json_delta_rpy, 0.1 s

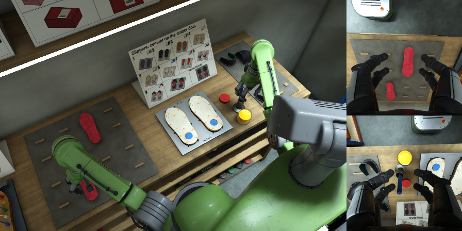R 478 -339 178, 0 -1 -100, 0 100 -1, 42, tips 19 -29 147, 18 29 147, -18 29 147, -18 -29 147. L 453 404 183, 0 0 -100, 0 100 0, 70, tips 19 43 147, 18 -43 147, -18 -43 147, -18 44 147. Base. Camera -23 330 1192, 47 -27 -84, -51 -86 0

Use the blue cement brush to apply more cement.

{"right": {"position": {"x": 14.7, "y": -6.1, "z": 3.7}, "grip": 0.32}, "left": {"grip": 0.55}}
